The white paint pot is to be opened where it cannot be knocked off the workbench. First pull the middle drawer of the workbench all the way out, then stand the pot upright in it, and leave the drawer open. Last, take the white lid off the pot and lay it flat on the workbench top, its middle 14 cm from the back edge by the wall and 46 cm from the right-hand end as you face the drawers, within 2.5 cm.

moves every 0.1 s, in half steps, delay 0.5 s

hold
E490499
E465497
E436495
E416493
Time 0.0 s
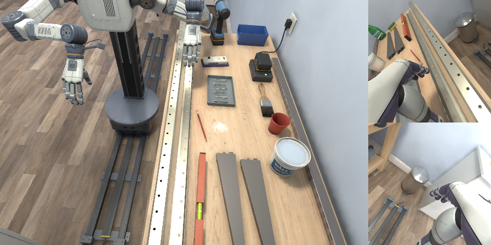C551 R406659414500600500494500400096t515488623i521606624m504606625r487607622l472604602e331622473 L512648468500600500506500600096t515512623i521394624m504394625r487393622l472396602e538649553

E417493
E440495
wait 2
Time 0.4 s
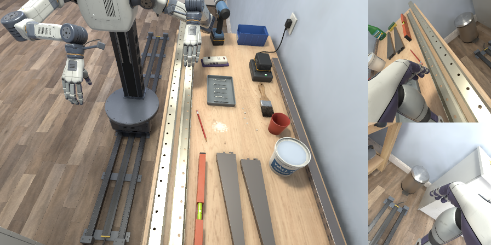C551 R406659414500600500494500400096t515488623i521606624m504606625r487607622l472604602e331622473 L512648468500600500506500600096t515512623i521394624m504394625r487393622l472396602e538649553

hold
hold
hold
hold
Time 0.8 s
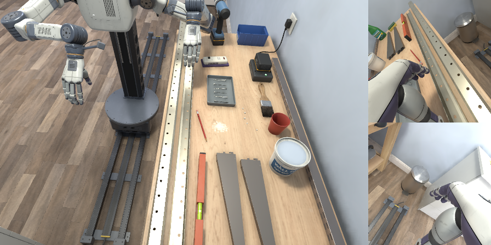C551 R406659414500600500494500400096t515488623i521606624m504606625r487607622l472604602e331622473 L512648468500600500506500600096t515512623i521394624m504394625r487393622l472396602e538649553

hold
B504500502
B511500506
B521500511
B530500515
B539500520
B547499524
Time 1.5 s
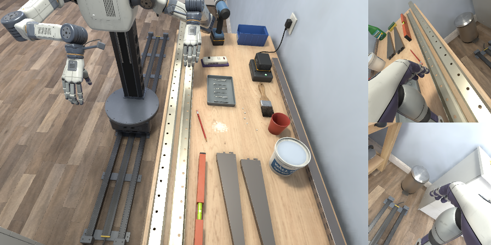C551 R406659414500600500494500400096t515488623i521606624m504606625r487607622l472604602e332622472 L512648468500600500506500600096t515512623i521394624m504394625r487393622l472396602e538649553

B554497528
B560496531
B565495534
B568493535
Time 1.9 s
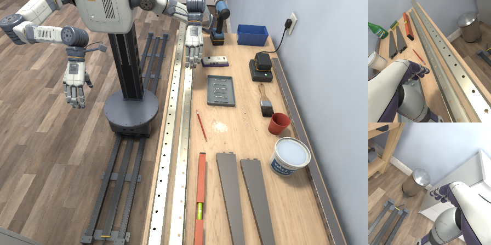C551 R411659405500600500498500400096t515488623i521606624m504606625r487607622l472604602e335622458 L515648463500600500502500600096t515512623i521394624m504394625r487393622l472396602e538649547

B569491536
B570490536
B570488536
B567485535
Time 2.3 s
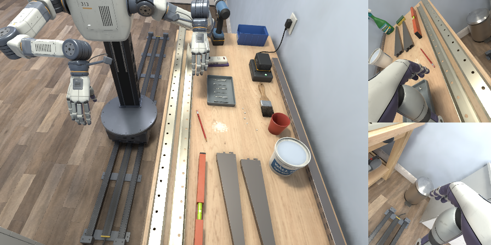C551 R423659383500600500506500400096t515488623i521606624m504606625r487607622l472604602e343622427 L522648449500600500494500600096t515512623i521394624m504394625r487393622l472396602e537649534

B563484534
B558485532
B551486528
B545486525
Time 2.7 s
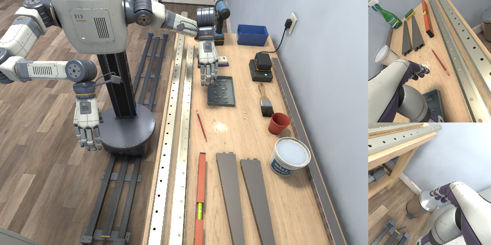C551 R438659356500600500517500401096t515488623i521606624m504606625r487607622l472604602e353622392 L529648432500600500483500599096t515512623i521394624m504394625r487393622l472396602e534649519

B537487520
B529489516
B520493511
B510496506
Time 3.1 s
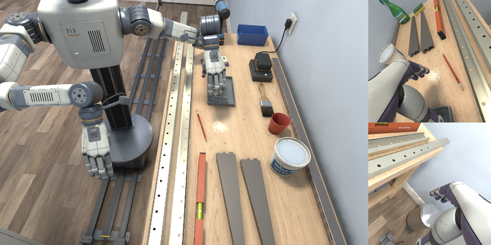C551 R451659333500600500526500403096t515488623i521606624m504606625r487607622l472604602e363622362 L534648418500600500474500597096t515512623i521394624m504394625r487393622l472396602e531649505

hold
hold
hold
hold
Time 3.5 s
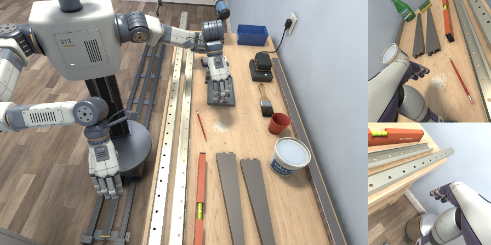C551 R458659320500600500532500405096t515488623i521606624m504606625r487607622l472604602e368622346 L537648409500600500468500595096t515512623i521394624m504394625r487393622l472396602e529649498

hold
R500498500 L500498500
R498486501e500488500 L498486501e500488500
R500472500e500472500 L500472500e500472500
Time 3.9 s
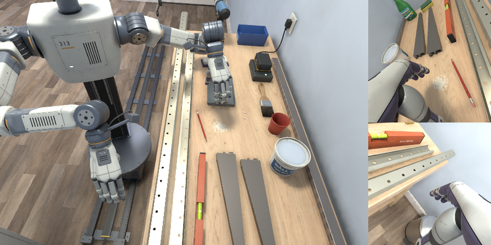C551 R459659320500600500532500405096t515488623i521606624m504606625r487607622l472604602e368622346 L537648410500600500468500595096t515512623i521394624m504394625r487393622l472396602e528649498

R500458500e500458500 L500458500e500458500
R500450500e500452500 L500450500e503450497
R500446500e502450499 L500446500e505450496
R500452500e500454500 L500452500e503454497
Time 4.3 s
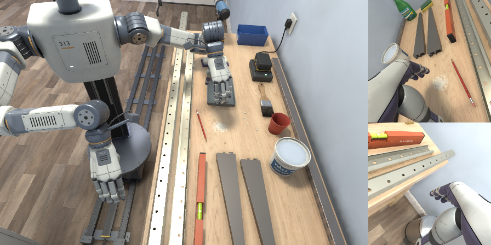C551 R459659319500600500532500405096t515488623i521606624m504606625r487607622l472604602e368621346 L537648409500600500468500595096t515512623i521394624m504394625r487393622l472396602e528648498

R500456500e500458500 L500458500e500458500
R500460500e500460500 L500460500e498458501
R500458500e500456500 L500456500e500456500
R500458500e500456500 L500456500e500456500
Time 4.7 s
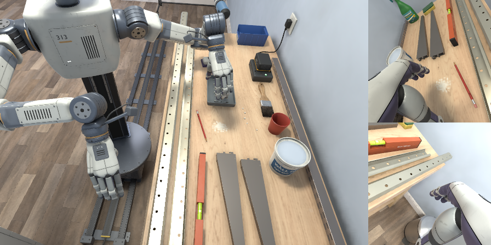C551 R459650319500600500532500405096t515488623i521606624m504606625r487607622l472604602e368612345 L537638409500600500468500595096t515512623i521394624m504394625r487393622l472396602e529639497

R500456500e500456500 L500458500e500456500
R500458500e500458500 L500460500e500458500
R500462500e500462500 L500464500e498462501
R500474500e500468500 L500472500e494468502
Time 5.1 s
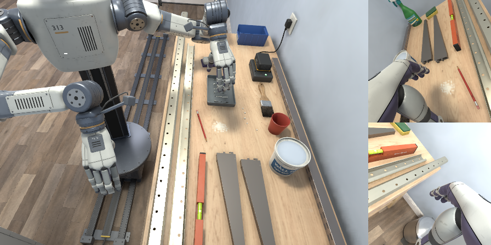C551 R459640319500600500532500405096t515488623i521606624m504606625r487607622l472604602e368603345 L537629409500600500468500595096t515512623i521394624m504394625r487393622l472396602e529630497

R500488500
hold
hold
hold
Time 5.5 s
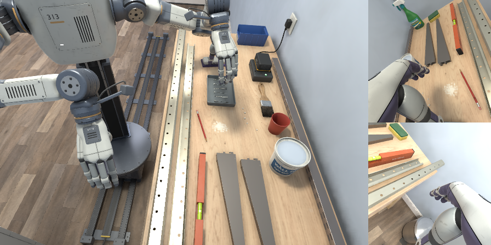C551 R459631319500600500532500405096t515488623i521606624m504606625r487607622l472604602e368594345 L537620409500600500468500595096t515512623i521394624m504394625r487393622l472396602e529621497

hold
hold
Rt518509502i501507497m500503500r500501500
Rt548539497i502520490m500516497r499508497l499502499
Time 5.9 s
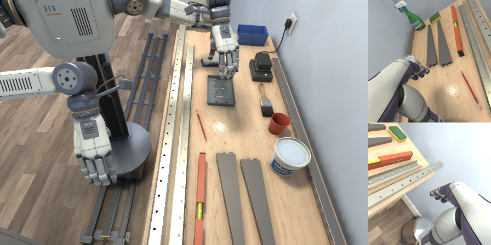C551 R459629319500600500532500405096t515488623i521606624m504606625r487607622l472604602e368592346 L537618409500600500468500595096t515512623i521394624m504394625r487393622l472396602e528619498

Rt559569479i504529482m500529491r498521491l496506496
Rt537588459i505531476m500537482r497526486l492512490
Rt499579455m501530481r496526482l491514487
Rt482550469m501515488r497517486l492513486
Rt482524485i500503497m500505494r498506495l495507493
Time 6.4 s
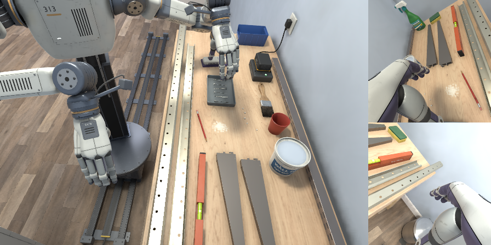C551 R459629319500600500532500405096t525492625i522608623m504608625r487607622l472604602e368592346 L537618409500600500468500595096t515512623i521394624m504394625r487393622l472396602e528619498

Rt492508496i499494505m500498501
Rt499501500i498471514m500481512r501488509l499501498
Rt502497504i497450509m500455514r503467513l503484509
Rt504494504i498450497m500445506r504449507l506463510
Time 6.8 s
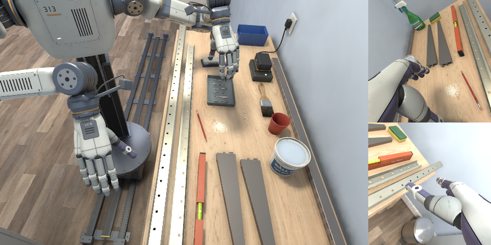C551 R459629319500600500532500405041t572588583i526640601m504650607r484638605l464616594e368592346 L537618409500600500468500595096t515512623i521394624m504394625r487393622l472396602e528619498

Rt504495504m500456495r503452496l506456501
Rr501473493l504469495
Rt502498501i500497498m500491496l502486495
Rr500497497l501494497
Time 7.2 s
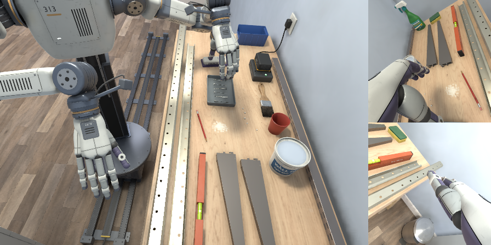C551 R459629319500600500532500405013t560602575i525622612m504639613r483634607l461620589e368592346 L537618409500600500468500595096t515512623i521394624m504394625r487393622l472396602e528619498

hold
Rl500498498 Lt500503499i500496498m500498499
Lt500511495i500486493m500491496r500495498l500498499
Lt500518489i500481488m500485491r500489494l499493495
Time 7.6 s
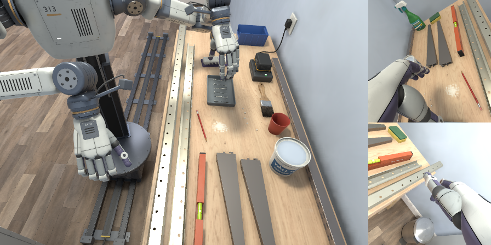C551 R459629319500600500532500405000t564596580i523581605m504586612r487581608l468573594e368592346 L537618409500600500468500595096t515512623i521394624m504394625r487393622l472396602e528619498

Lt504521485i500480486m500484489r500480487l498485488
Lt500514488i500486488m500485488r500485488l498484485
Lt500507493i500493492m500490491r500492493
Lt497502497i500497496r500494494
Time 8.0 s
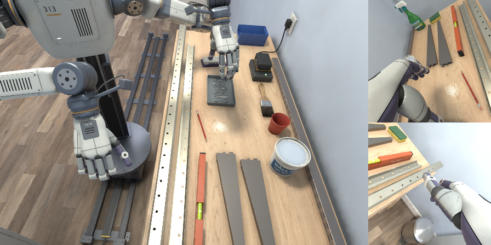C551 R459629319500600500532500405000t564596580i523580605m504584611r487579606l468569591e368592346 L537618409500600500468500595096t515513623i521394624m504393625r487393622l472396602e528619498

Lt499501499r500495496
R501502502502500499500 Lm500499499l499497496
R501510510507504496500
R499522520515508490500
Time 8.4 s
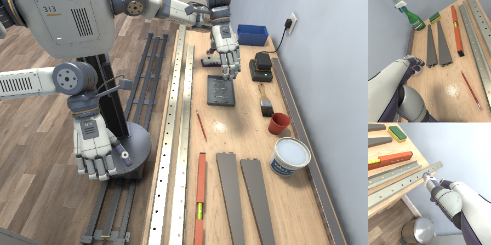C551 R459629319500600500532500405000t564596580i523580605m504584611r487579606l468569591e368592346 L537618409500600500468500595096t517535608i521372609m504374612r487374609l470381591e528619498

R498532528524512484500 Ll499497496
R498538534527516482500
R498542537529518482500 Ll499497496
R499542538531516481500 Ll499497496
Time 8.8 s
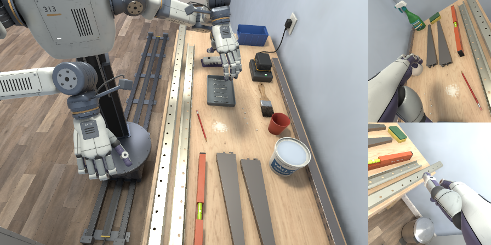C551 R459629320501600501532501405000t564596580i523580605m504584611r487579606l468569591e368593346 L537618409500600500468500595096t515536606i521370607m504370608r487369605l470380589e528619498

R499542538531516481500
R496542538530516479500 Ll499497496
R496544538530518479500 Ll499497496
R497544540531518481500
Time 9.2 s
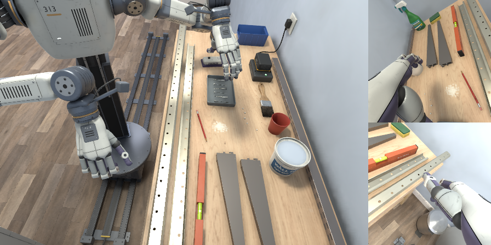C551 R459636327512598517524514404000t564596580i523580605m504584611r487579606l468569591e364600346 L537618409500600500468500595096t515536606i521370607m504370608r487369605l470379588e528619498

R499544541531516481500 Ll499497496
R499544541530516479500
R497546540530516479500
R497546540531516481500e471562531
